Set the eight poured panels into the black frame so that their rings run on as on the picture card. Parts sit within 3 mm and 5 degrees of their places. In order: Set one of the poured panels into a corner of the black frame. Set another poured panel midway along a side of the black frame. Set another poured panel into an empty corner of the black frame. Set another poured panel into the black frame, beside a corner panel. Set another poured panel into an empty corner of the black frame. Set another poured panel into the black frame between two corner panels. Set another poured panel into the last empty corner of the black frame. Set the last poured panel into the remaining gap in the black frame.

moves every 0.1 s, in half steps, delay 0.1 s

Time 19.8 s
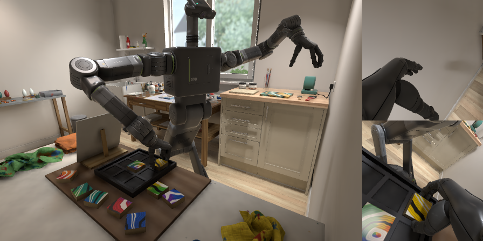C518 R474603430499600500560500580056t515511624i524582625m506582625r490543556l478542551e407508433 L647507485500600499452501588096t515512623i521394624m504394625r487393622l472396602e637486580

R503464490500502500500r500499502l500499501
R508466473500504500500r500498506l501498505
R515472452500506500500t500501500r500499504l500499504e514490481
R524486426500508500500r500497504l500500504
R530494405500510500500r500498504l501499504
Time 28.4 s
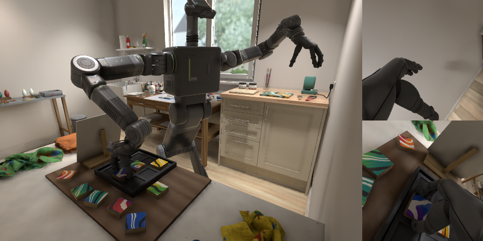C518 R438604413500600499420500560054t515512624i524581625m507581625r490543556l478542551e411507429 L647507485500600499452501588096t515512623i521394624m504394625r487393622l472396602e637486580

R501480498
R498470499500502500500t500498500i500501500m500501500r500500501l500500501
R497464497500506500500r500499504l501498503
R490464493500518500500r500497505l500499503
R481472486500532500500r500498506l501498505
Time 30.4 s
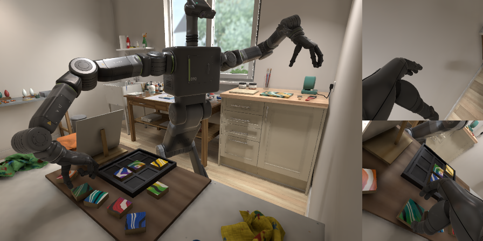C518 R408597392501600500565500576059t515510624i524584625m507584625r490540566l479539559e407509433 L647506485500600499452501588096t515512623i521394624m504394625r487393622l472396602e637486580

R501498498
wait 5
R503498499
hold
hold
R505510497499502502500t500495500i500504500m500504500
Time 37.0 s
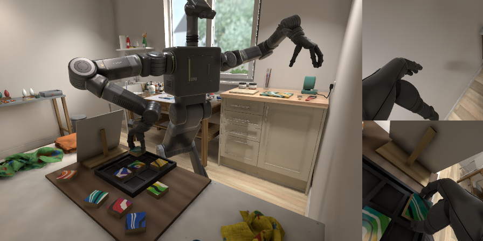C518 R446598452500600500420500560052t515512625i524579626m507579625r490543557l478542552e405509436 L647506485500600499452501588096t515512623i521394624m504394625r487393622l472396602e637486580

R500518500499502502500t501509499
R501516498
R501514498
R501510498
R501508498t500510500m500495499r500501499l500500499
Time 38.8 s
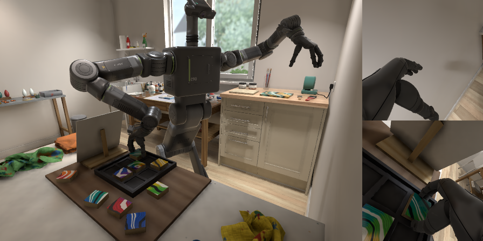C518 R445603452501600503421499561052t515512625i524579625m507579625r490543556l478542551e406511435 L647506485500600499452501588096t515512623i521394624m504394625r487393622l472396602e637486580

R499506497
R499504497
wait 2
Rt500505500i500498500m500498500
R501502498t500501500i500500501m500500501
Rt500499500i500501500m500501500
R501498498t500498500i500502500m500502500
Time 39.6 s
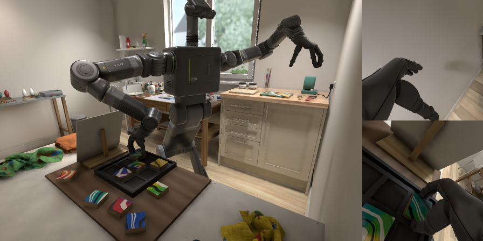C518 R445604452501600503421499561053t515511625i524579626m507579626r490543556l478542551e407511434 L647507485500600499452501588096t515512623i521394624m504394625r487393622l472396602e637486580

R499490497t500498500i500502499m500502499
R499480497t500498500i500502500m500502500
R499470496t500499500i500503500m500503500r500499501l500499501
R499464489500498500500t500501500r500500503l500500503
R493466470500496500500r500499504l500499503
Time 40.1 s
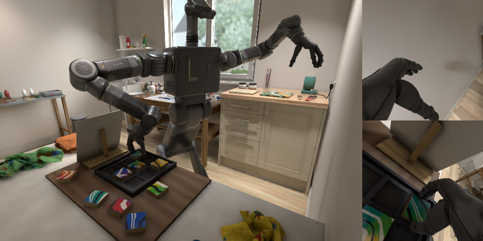C518 R445601452501600503420499561059t515509624i524582625m507582626r490543556l478541551e405510436 L647506485500600499452501588096t515512623i521394624m504394625r487393622l472396602e637486580

R484474445500492500500r500499503l501498506
R475486414500488500500r500497504
R468494389499484502500r500498504l500500503
R465500378499484502500r500499505l500500502
R463500371497484501500r500500502
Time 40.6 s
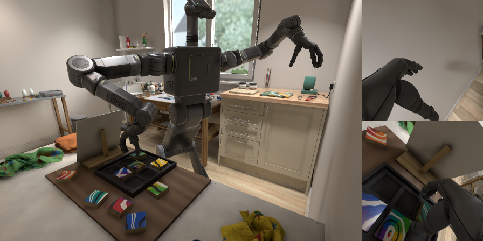C518 R441595436501600503416499554059t515510624i524584625m507584626r490540563l478539558e402507440 L647506485500600499452501588096t515512623i521394624m504394625r487393622l472396602e637486580

R463500373497482501500r500500502
R463500371497482501500l501500501
R463502371497482501500e522498469
R463506373498482499500e527498467
R466508382496482499500e533500462
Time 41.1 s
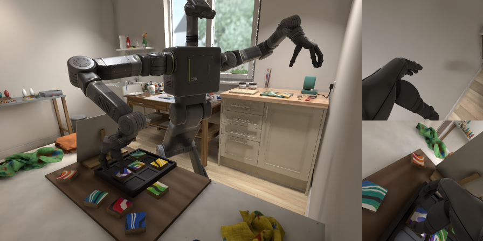C518 R431596404500600502409499541059t515510624i524584625m507584626r490540566l479539559e406507435 L647506485500600499452501588096t515512623i521394624m504394625r487393622l472396602e637486580

R471510401497484501500e532502466
R479506426497488501500e524508476
R487504454497494501500e515506486
R494502479
hold
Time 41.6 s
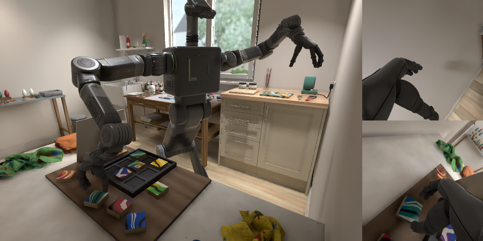C518 R425597382500600501405500531059t515510624i524584625m507584626r490540566l479539560e412508428 L647506484500600499452501588096t515512623i521394624m504394625r487393622l472396602e637486580

hold
hold
hold
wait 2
R501496503
hold
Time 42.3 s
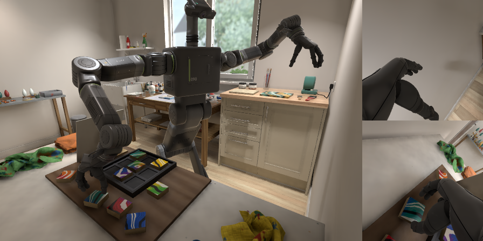C518 R425598381500600500405500531059t515510624i524584625m507584626r490540566l479539560e413508427 L647507485500600499452501588096t515512623i521394624m504394625r487393622l472396602e637486580

hold
hold
R500510500500498500500t500497500i499503500m499503500
R502522501t500495500i499505500m499505500
R502532501500498500500
R503532499i500502500m500502500
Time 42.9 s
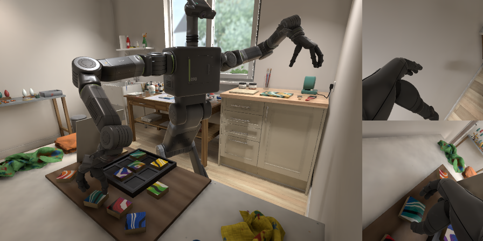C518 R425600381500600500405500530064t515508625i524586625m506586626r490540566l479539560e413508427 L647507485500600499452501588096t515512623i521394624m504394625r487393622l472396602e637486580

R500526500
R500516500
R500508500
hold
hold
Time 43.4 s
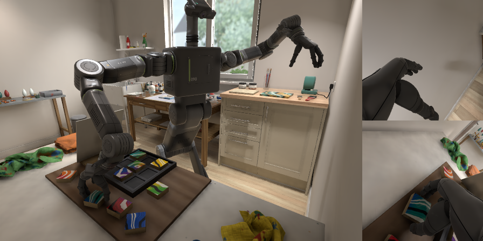C518 R425605381500600500404500530068t515505625i523588625m506588626r490540566l479539560e415510425 L647507485500600499452501588096t515512623i521394624m504394625r487393622l472396602e637486580

hold
Rt500505500i500495500m500495500
R502496501t500510500
Rt500505500i500495500m500495500
Rt500504500i500495500m500495500
Rt500499500i500499500m500499500
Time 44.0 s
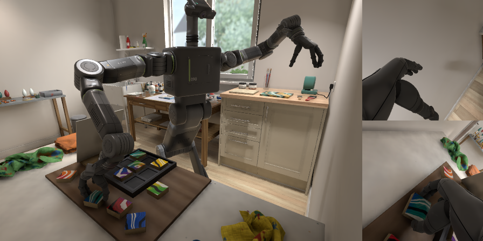C518 R425605382500600500404500530056t515512625i523583625m506583626r490540566l479539560e415510425 L647507485500600499452501588096t515512623i521394624m504394625r487393622l472396602e637486580

Rt501510499i500495500m500495499r500500499l500500499
Rt502524496i499490499m500490497r500500497l500500497
Rt502534492i499484498m500484496
R500492500t501528494i499486498m500486497r500500497
R500482500t501524495m500487497r500500497l501501498
R500468500t501519497i499489499m500489498l501501498
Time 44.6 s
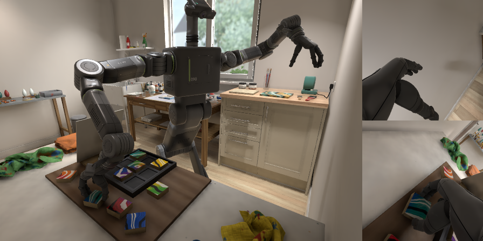C518 R425605382500600500404500530050t515515624i524581625m506581625r490540563l479539557e415510425 L647507485500600499452501588096t515512623i521394624m504394625r487393622l472396602e637486580

R501454504t501515498i499492499m500492499r500500497l501501498
R503452518500502500500t501511499i500494500m500494500r500501497l500500498
R508460540500506500500t501508499i500495499m500495499l500500498
R514474567500512500500t501506499i500496499m500496499r500501498l500500498
R519488594500516500500r500501499l500501498
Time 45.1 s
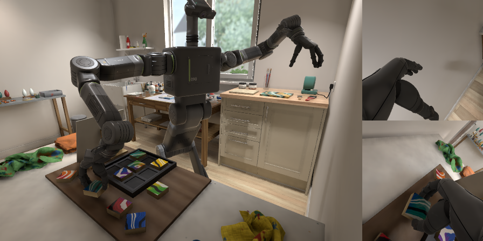C518 R426595385500600500405500531052t515514624i524581625m507581626r490541559l479540554e410507430 L647507485500600499452501588096t515512623i521394624m504394625r487393622l472396602e637486580

R521496614500520500500t500508499i499496500l500501499
R523500620500522500500t500512499i499495500m499495499r500501499
R524500623500522500500t501515499i499493500m499493499
R523504625502522501500r499501499l500500499
R521508618503522499500
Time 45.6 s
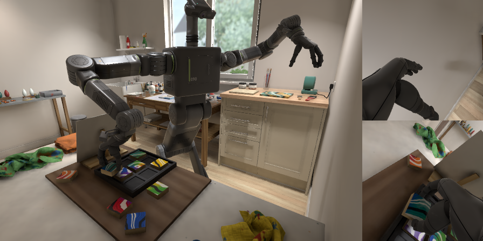C518 R431594413500600499411501546052t515514624i523580625m506580625r490542557l478541552e402506440 L647506485500600499452501588096t515512623i521394624m504394625r487393622l472396602e637486580

R519514605503520499500t501513498m500494499r500501499
R518514583503516499500t500512498i500494499r500501499
R512510554502510501500t500511498
R507504530500506500500t500510499m500495499
Ri500495500
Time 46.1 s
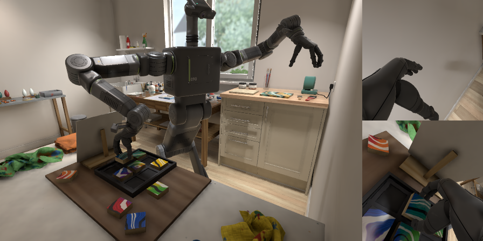C518 R435597436500600499419500559052t515514624i524580625m506580625r490543556l478541551e399505444 L647506485500600499452501588096t515512623i521394624m504394625r487393622l472396602e637486580

Rt501511499
hold
hold
hold
hold
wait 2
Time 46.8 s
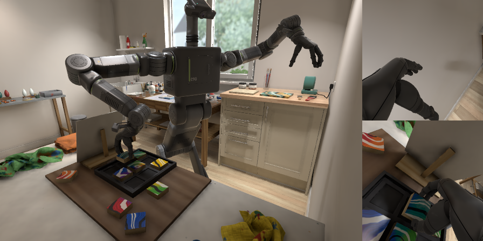C518 R435597438500600499420501560052t515513624i524580625m506580625r490543556l478541551e398505445 L647506485500600499452501588096t515512623i521394624m504394625r487393622l472396602e637486580

R501508496502500501500
R501518496
R503522499
R503520499
R503516499
R501512498
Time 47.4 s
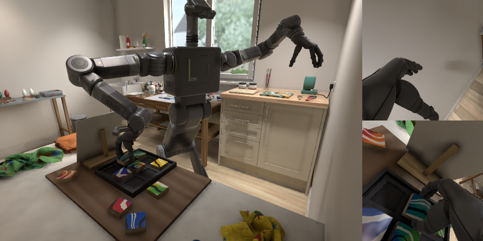C518 R435601438500600500420500560052t515513624i524580625m506580625r490543556l478541551e400507442 L647506485500600499452501588096t515512623i521394624m504394625r487393622l472396602e637486580

R500510500
R500508500
R501506498
hold
R501500498
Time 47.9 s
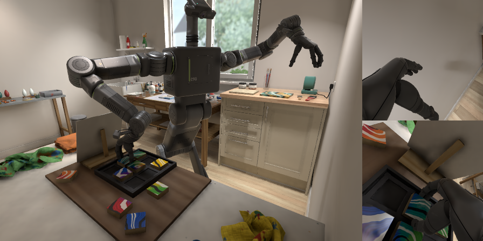C518 R435603438500600500420500560052t515514624i524580625m506580625r490543556l478541551e401507441 L647506485500600499452501588096t515512623i521394624m504394625r487393622l472396602e637486580

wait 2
R501502498t500505500i500497500m500497500
Rt501500500i500499500m500499500
Rt500499500i500501500m500501500
R501498498t500498500i500502500m500502500
R501492498t500498500i500503500m500503500
R501482498t500498500
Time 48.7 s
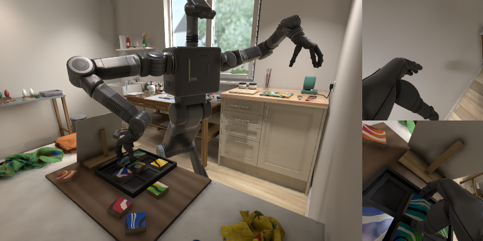C518 R435603438500600500420500560054t515512624i524581625m506581625r490543556l478541551e401507441 L647507485500600499452501588096t515512623i521394624m504394625r487393622l472396602e637486580

R501470496t500498500m500501500
R503462490t500498500r500500501
R505466470502498501500t500499500r500500503l501498503
R509474446502496501500r500498506l501498505
R516486417500494500500r500499503l500499504
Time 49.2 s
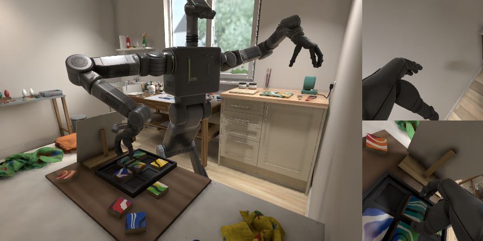C518 R436597436500600500420500560058t515510624i524583625m506583625r490543557l478541552e399506443 L647506485500600499452501588096t515512623i521394624m504394625r487393622l472396602e637486580

R520494397500494500500r500498505l500500502e535506448
R522500383499494502500r500498504l500500502e544502441
R522500377499494502500e551502438
R522500379500492500500r500500502e554504442
R522500379500492500500r500500502l501500502
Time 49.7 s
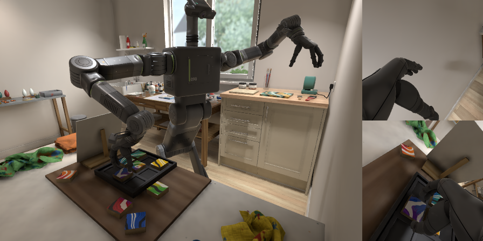C518 R441595408499600501417499555058t515510624i524583625m506583625r490540565l478539557e409507431 L647506485500600499452501588096t515512623i521394624m504394625r487393622l472396602e637486580

R522502379498492499500
R522508383498494499500r500500501
R520512391498494499500l500500501
R518514405499494502500
R511508432
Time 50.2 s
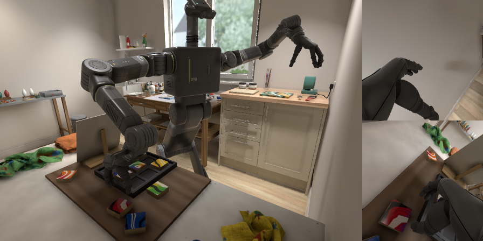C518 R446596381500600501414500551058t515510624i524583625m506583625r490540566l479539559e425510418 L647507485500600499452501588096t515512623i521394624m504394625r487393622l472396602e637486580

R507504458498496499500
R502502482498498499500
hold
hold
R499498502
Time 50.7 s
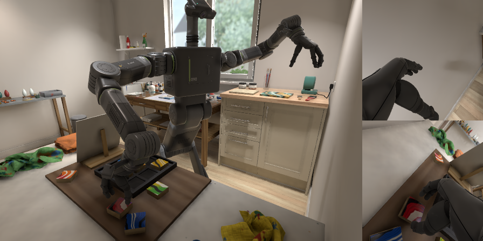C518 R448598371500600501413499548058t515510624i524583625m506583625r490540566l478539559e433512414 L647507485500600499452501588096t515512623i521394624m504394625r487393622l472396602e637486580

hold
R499504502t500495500i500505500m500505500
R499516502498500499500
R499526502t500496500
R499532502
R500530500
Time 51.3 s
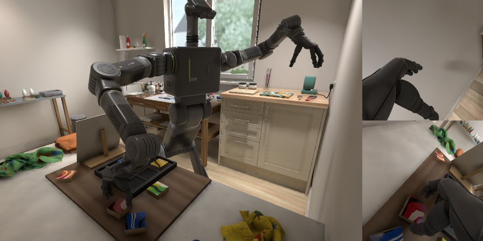C518 R448601371500600500413500548067t515506624i524588626m506588625r490540566l478539559e434513414 L647507485500600499452501588096t515512623i521394624m504394625r487393622l472396602e637486580

R500522500500502500500
R500512500
hold
hold
hold
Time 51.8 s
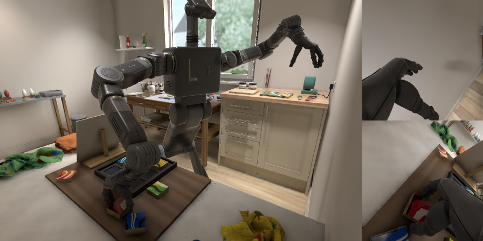C518 R448606371500600500413500549068t515505624i524588625m506588625r490540566l478539559e436516413 L647507484500600499452501588096t515512623i521394624m504394625r487393622l472396602e637486580

hold
hold
R499498502
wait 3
R499498502t500506500i500495500m500495500
hold
Rt500506500i500495500m500495500
Rt500505500i500495500m500495500
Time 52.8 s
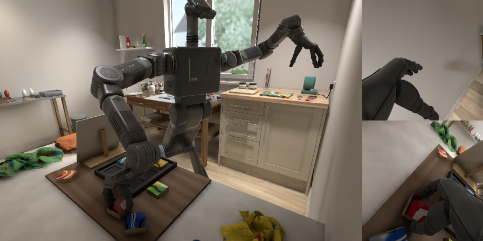C518 R448606371500600500413500549060t515509624i524585625m506585625r490540566l478539559e435515413 L647507484500600500452501588096t515512623i521394624m504394625r487393622l472396602e637486580

Rt500499500i500499500m500499500
Rt500510499i499495499m500495499r500500499
Rt501522497i499490499m500490498r500500497l501500498
Rt502532493i499484498m500485496
R500492500t502527495i499487499m500487497r500500497l501500497
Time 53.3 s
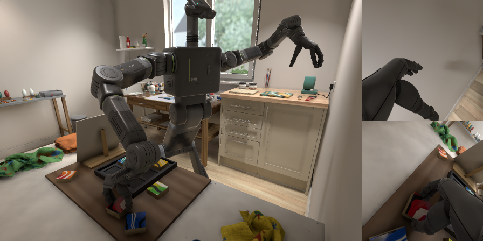C518 R448606371500600500413500549052t515514624i524580625m506581625r490540565l479539559e435515413 L647507484500600500452501588096t515512623i521394624m504394625r487393622l472396602e637486580

R500482500t502523496r500500497
R500466500500498500500t501519497i499490499m499490498r500500497l501500498
R499456502500496500500t501515498i499492499m499492499r500500497l500500498
R499452508500490500500t501511499i499494500m500494500r500500497l500500498e479468506
R502460520500478500500t501508499i500495499m500495499l500500498
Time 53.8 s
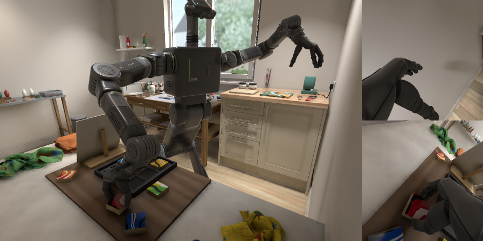C518 R448600371500600500412500548051t515514624i524580625m506580625r490540561l479539555e433513414 L647507484500600500452501588096t515512623i521394624m504394625r487393622l472396602e637486580

R504472533500460500500t501507499i500496499m500496499r500501498l500501498
R505488544500444500500t500507499
R507496550500432500500t500509499i500496500l500501499
R508498555500428500500t500513499i500495500m500495499r500501499l500501499
R510498556500426500500t501514499i499494500m500494499
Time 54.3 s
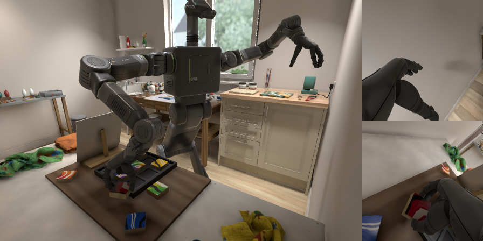C518 R449594380500600500401500512052t515513624i524580625m506580625r490540558l479540552e423507419 L647507485500600500452501588096t515512623i521394624m504394625r487393622l472396602e637486580

R509500557502426501500i499493500m500493499l500501499
R509502557502424501500r499501499
R509506557500426500500t501512499m500494499
R508510553501430498500t500511499i500494499
R508512549501436498500t500510499i500495499m500495499r500501499
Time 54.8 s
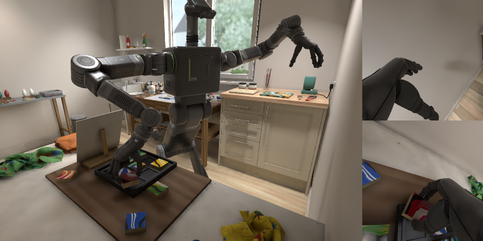C518 R451595394500600500414500450051t515513624i524580626m506580625r490542557l478542551e410506430 L647507485500600499452501588096t515512623i521394624m504394625r487393622l472396602e637486580

R506510535500450500500
R505506525500466500500i500496500r500501499
R503502511500482500500
Rt501510499
R500500500
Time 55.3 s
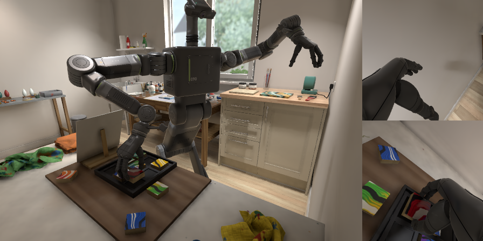C518 R452597403500600500440500420052t515513624i524580626m506580625r490543556l478542551e403506438 L647506485500600499452501588096t515512623i521394624m504394625r487393622l472396602e637486580

R501500498500500500500
hold
R501500498
R501508498498500499500
R499518497496500499500
